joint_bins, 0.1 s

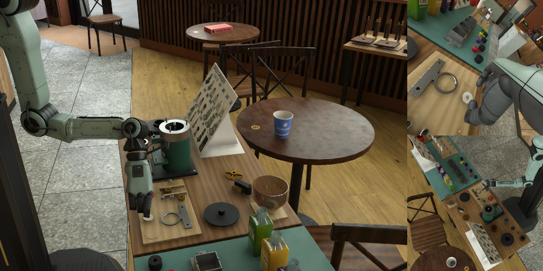R joints 20 -7 103 -35 -83 70, 412 -237 851, -1 0 -100, 0 -100 0, 23, tips 22 27 129, 22 85 130, 8 52 90, -13 48 80. Torso joints 777. Base. Camera 482 -1254 1680, 10 87 -49, 99 -12 -1

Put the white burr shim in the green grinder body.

128 128 127 128 129 129 51 128 128 128 128 128 128 128 128 128 128 128 128 128 128 128 128
